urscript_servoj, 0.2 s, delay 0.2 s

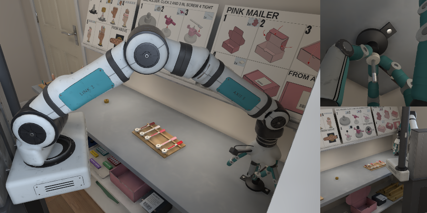R joints 15 49 74 4 53 -39, 711 -161 52, 8 3 -100, 93 37 9, 17, tips 0 -17 145, 94 -30 144, 9 13 146, -10 13 146, -94 -30 144. Torso joints 607. Base. Camera 203 -615 654, 27 82 -50, 95 -31 1
servoj([0.2640, 0.8606, 1.2949, 0.0692, 0.9178, -0.6837])
rq_move(228)
set_thumb([0.000, -0.017, 0.145])
set_index([0.094, -0.030, 0.144])
set_middle([0.009, 0.013, 0.146])
set_ring([-0.010, 0.013, 0.146])
set_little([-0.094, -0.030, 0.144])
set_torso([0.607])
set_base([0.000, 0.000, 0.0000])

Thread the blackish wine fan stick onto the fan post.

servoj([0.2639, 0.8790, 1.2984, 0.0707, 0.8932, -0.6862])
rq_move(227)
set_thumb([0.000, -0.018, 0.145])
set_index([0.094, -0.030, 0.143])
set_middle([0.009, 0.014, 0.146])
set_ring([-0.011, 0.013, 0.145])
set_little([-0.094, -0.030, 0.143])
